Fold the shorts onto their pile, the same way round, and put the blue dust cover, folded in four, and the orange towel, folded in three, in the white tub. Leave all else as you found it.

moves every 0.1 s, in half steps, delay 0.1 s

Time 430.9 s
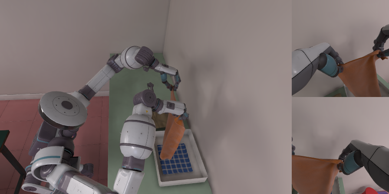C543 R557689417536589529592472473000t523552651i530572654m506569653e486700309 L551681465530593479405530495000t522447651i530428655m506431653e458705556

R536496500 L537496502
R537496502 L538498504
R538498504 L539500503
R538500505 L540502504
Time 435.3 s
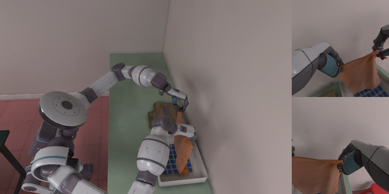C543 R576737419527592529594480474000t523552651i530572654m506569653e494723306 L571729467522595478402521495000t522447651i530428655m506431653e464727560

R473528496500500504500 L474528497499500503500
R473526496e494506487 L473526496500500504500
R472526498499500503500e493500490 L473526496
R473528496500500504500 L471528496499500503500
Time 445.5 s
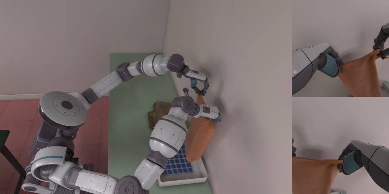C543 R602698422536588530592472474000t523552651i529572654m506569653e499707326 L597692470531593479405531495000t522447651i530428655m506431653e476711539

hold
R497488499 L497488499
R495474498 L493474499
R487458497 L486458498
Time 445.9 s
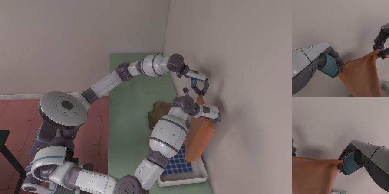C543 R602698422536588530592472473000t523552651i529572654m506569653e499707326 L597691470531593479405531495000t522447651i530428655m506431653e476710539

R479452497 L480452496502500499500e491470491
R471458496 L473458496
R469470496501500497500e487482488 L467470496
R464480496e486488480 L462482496
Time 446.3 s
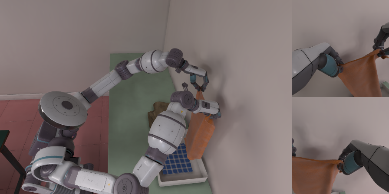C543 R598689422536588530592472474000t523552651i529572654m506569653e497703327 L593682469531593480405531495000t522447651i530428655m506431653e474705538

R459488494e487492478 L458488496
R453494492e486494476 L453492495
R445492492e485494474 L445492494
R437494491e484494472 L437494491
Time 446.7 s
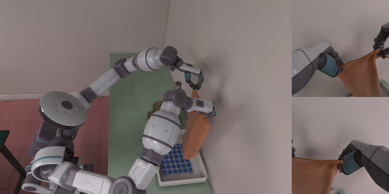C543 R589686420537588530592471473000t523552651i529572654m506569653e494701322 L584679469532593480405531495000t522447651i530428655m506431653e470704542

R435494490e481492471 L434494493
R436498492 L435496490
R440498492 L440500492
R450498494 L452500493
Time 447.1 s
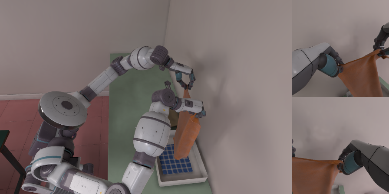C543 R575685419537588531592470473000t523552651i529572654m506569653e490700316 L570678467532593480405532495000t522447651i530428655m506431653e465704548

R464500496 L465500497
R481500498 L481500498
hold
hold
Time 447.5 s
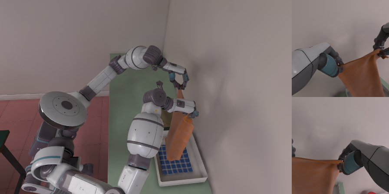C543 R567684418537588531592471473000t523552651i529572654m506569653e488700312 L562678466532593480405532495000t522447651i530428655m506431653e462704551

R502502499
hold
hold
hold
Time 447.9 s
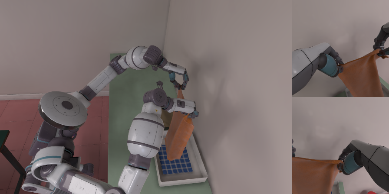C543 R567685418537588530592471473000t523552651i529572654m506569653e488700312 L562678466531593480405531495000t522447651i530428655m506431653e462704551

L500498500
hold
hold
hold
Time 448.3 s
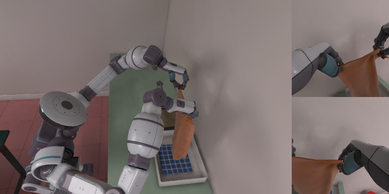C543 R567685418537588530592471473000t523552651i529572654m506569653e488700312 L562678466531593480405531495000t522447651i530428655m506431653e463704551

hold
B496500500
B485500501
B470500501
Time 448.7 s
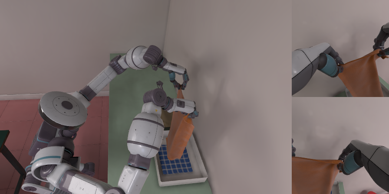C543 R567685418536588530592471473000t523552651i529572654m506569653e488700312 L562678466531593480405531495000t522447651i530428655m506431653e462704551

L486492498 B456500502
B446501502
B441501503
B442501502
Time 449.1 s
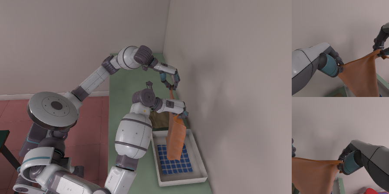C543 R550685417536588531592471474000t523552651i529572654m506569653e471700311 L545678465531593480405531495000t522447651i530428655m506431653e445704549

B447500502
B456500502
B469500502
B483500501
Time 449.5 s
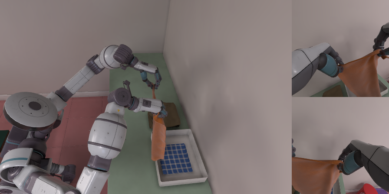C543 R526684416537588531592471474000t523552651i529572654m506569653e449700309 L520678464532593480405531494000t522447651i530428655m506431653e420704548

hold
hold
hold
hold
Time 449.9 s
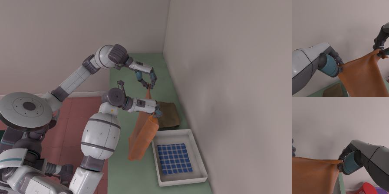C543 R522685415536588531592471475000t523552651i529572654m506569653e445700309 L516678463532593480405531494000t521447651i530428655m506431653e416704547

hold
hold
hold
hold
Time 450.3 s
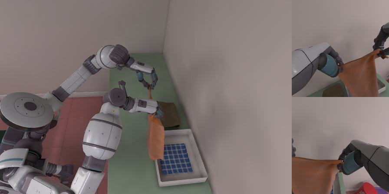C543 R522684415536588531592471475000t523552651i529572654m506569653e445700309 L516678463532593480405531494000t521447651i530428655m506431653e416704547

hold
hold
hold
hold
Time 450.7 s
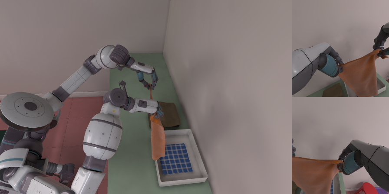C543 R523685415536588531592471475000t523552651i529572654m506569653e445700309 L517678463532593480405531494000t522447651i530428655m506431653e416704547

hold
hold
hold
hold
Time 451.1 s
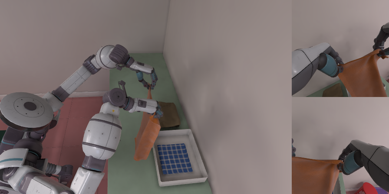C543 R522685415536588531592471475000t523552651i529572654m506569653e445700309 L516678463532593480405531494000t521447651i530428655m506431653e416704547

hold
hold
hold
hold
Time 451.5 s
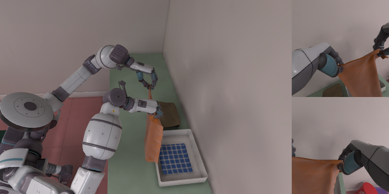C543 R522685415536588531592471475000t523552651i529572654m506569653e445700309 L516678463532593480405531494000t522447651i530428655m506431653e416704547

hold
hold
hold
hold
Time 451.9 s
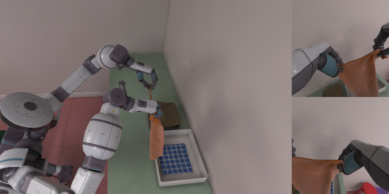C543 R522685415536588531592471475000t523552651i529572654m506569653e445700309 L516678463532593480405531494000t521447651i530428655m506431653e416704547

hold
hold
hold
hold
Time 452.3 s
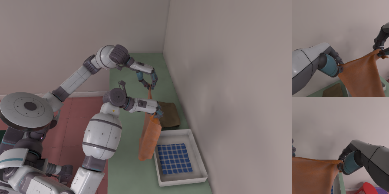C543 R522685415536588531592471475000t523552651i529572654m506569653e445700309 L516678463532593480405531494000t522447651i530428655m506431653e416704547

hold
hold
hold
hold
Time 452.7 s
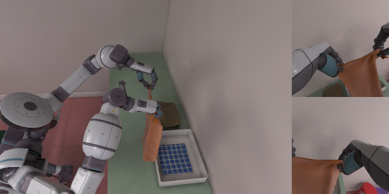C543 R522685415536588531592471475000t523552651i529572654m506569653e445700309 L516678463532593480405531494000t522447651i530428655m506431653e416704547

hold
hold
hold
hold
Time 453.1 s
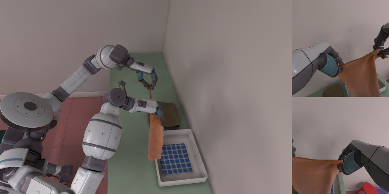C543 R522685415536588531592471475000t523552651i529572654m506569653e445700309 L516678463532593480405531494000t521447651i530428655m506431653e416704547

hold
hold
hold
hold
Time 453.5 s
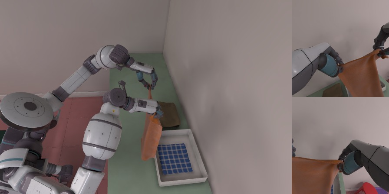C543 R522685415536588531592471475000t523552651i529572654m506569653e445700309 L516678463532593480405531494000t521447651i530428655m506431653e416704547

hold
hold
hold
hold
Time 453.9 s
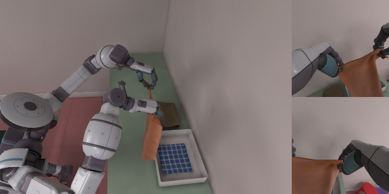C543 R522685415536588531592471475000t523552651i529572654m506569653e445700309 L516678463532593480405531494000t521447651i530428655m506431653e416704547

hold
hold
hold
hold
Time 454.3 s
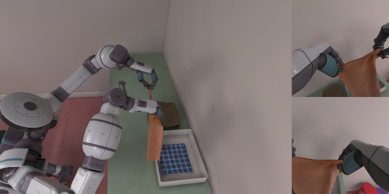C543 R522685415536588531592471475000t523552651i529572654m506569653e445700309 L516678463532593480405531494000t522447651i530428655m506431653e416704547

hold
hold
hold
hold
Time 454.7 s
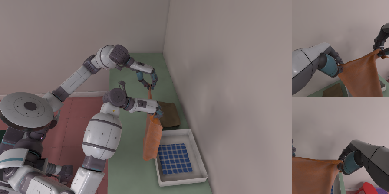C543 R522685415536588531592471475000t523552651i529572654m506569653e445700309 L516678463532593480405531494000t521447651i530428655m506431653e416704547

hold
hold
hold
hold
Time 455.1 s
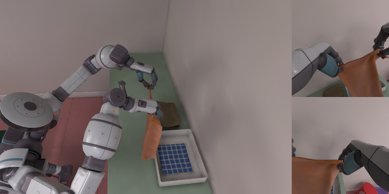C543 R522685415536588531592471475000t523552651i529572654m506569653e445700309 L516678463532593480405531494000t521447651i530428655m506431653e416704547

hold
hold
hold
hold
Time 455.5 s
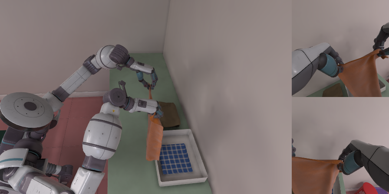C543 R522685415536588531592471475000t523552651i529572654m506569653e445700309 L516678463532593480405531494000t522447651i530428655m506431653e416704547

hold
hold
hold
hold
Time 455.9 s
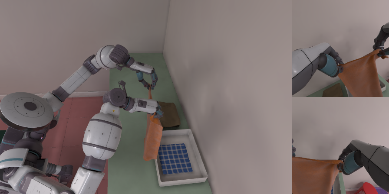C543 R522685415536588531592471475000t523552651i529572654m506569653e445700309 L516678463532593480405531494000t521447651i530428655m506431653e416704547

hold
hold
hold
hold
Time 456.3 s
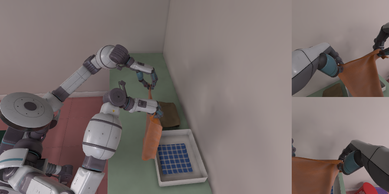C543 R522685415536588531592471475000t523552651i529572654m506569653e445700309 L516678463532593480405531494000t522447651i530428655m506431653e416704547

R500500500
R500502500 L500502500
Re498496496 Le497496504
Re497490495 Le496492506
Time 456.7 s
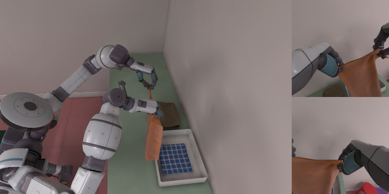C543 R522685415536588531592471475000t523552651i529572654m506569653e445700309 L516678463532593480405531494000t521447651i530428655m506431653e416704547

Re499488494 Le496490506
Re498488492 Le496488509
Re498486492 L500502500e494486510
R502502499e497482490 Le492484511
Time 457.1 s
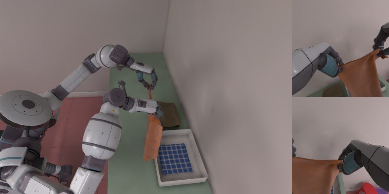C543 R522685416536588531592471475000t523552651i529572654m506569653e445698308 L516678463532593480405531494000t521447651i530428655m506431653e415702549

R502504499e496480488 Le492482511
Re495478489 L500502500e490480512
R500502500e496478491 Le492482511
Re497478490 Le492480511
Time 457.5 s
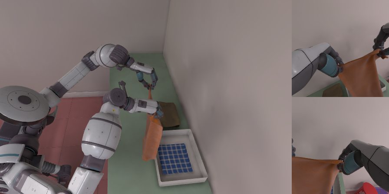C543 R523685415536588531592471475000t523552651i529572654m506569653e444694306 L517678463532593480405531494000t521447651i530428655m506431653e413698551

Re495474489 Le489476510
Re495474489 Le489476510
Re493474490 Le487474511
Re491470491 Le487472509
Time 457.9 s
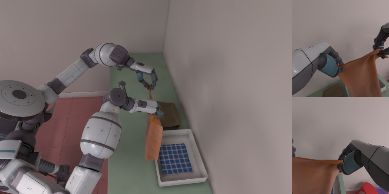C543 R522685415536588531592471475000t523552651i529572654m506569653e443688304 L517678463532593480405531494000t521447651i530428655m506431653e411693553

Re492472493 L498502501e487474509
Re490470494 Le486472507
R500498500e490472494 Le487474504
Re491476496 L497500499e491478504
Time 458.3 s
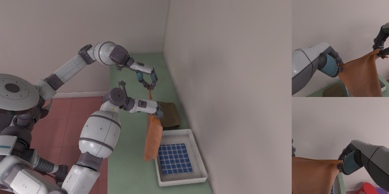C543 R522685416536588531592471475000t523552651i529572654m506569653e441682302 L517678463532593480405531494000t521447651i530428655m506431653e408686555

Re491476496 Le488476504
R499496498e491478496 L500496500e490476503
Re495488498 Le494490501
R498498501 L500496500
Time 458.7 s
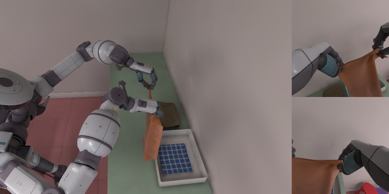C543 R522685415536588531592471475000t523552651i529572654m506569653e439677301 L516678463532593481405531494000t521447651i530428655m506431653e406682555

hold
L500496500
L498496501
hold
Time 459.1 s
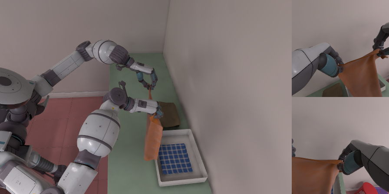C543 R522685416536588531592471475000t523552651i529572654m506569653e439676301 L517678463532593480405531494000t521447651i530428655m506431653e406681555

hold
hold
hold
hold
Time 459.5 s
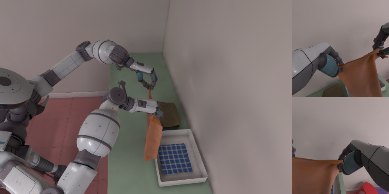C543 R522685415536588531592471475000t523552651i529572654m506569653e438676301 L516678463532593480405531494000t521447651i530428655m506431653e406681556

hold
hold
hold
hold
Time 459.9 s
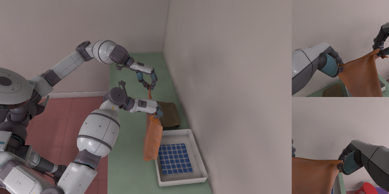C543 R522685416536588531592471475000t523552651i529572654m506569653e438676301 L516678463532593480405531494000t521447651i530428655m506431653e406681556

hold
hold
hold
hold
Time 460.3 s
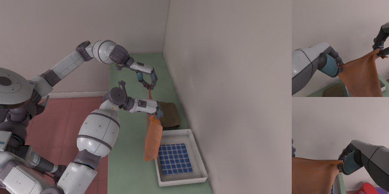C543 R522685416536588531592471475000t523552651i529572654m506569653e438676301 L516678463532593480405531494000t521447651i530428655m506431653e406681556

hold
hold
hold
hold
hold
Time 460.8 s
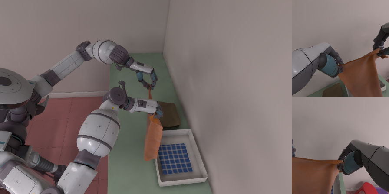C543 R522685416536588531592471475000t523552651i529572654m506569653e438676301 L516678463532593480405531494000t521447651i530428655m506431653e406681556

hold
hold
hold
R498506496 L499506498
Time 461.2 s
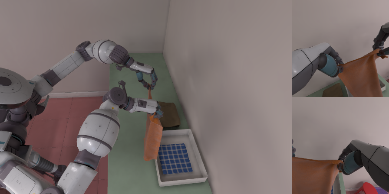C543 R522685416536588531592471475000t523552651i529572654m506569653e438676301 L516678463532593480405531494000t521447651i530428655m506431653e406681556

R497512495 L497514495499500503500
R496520491499500503500 L496522491
R495526489500500504500 L495526489499502503500e497504504
R492532488500502504500 L493532490499502503500
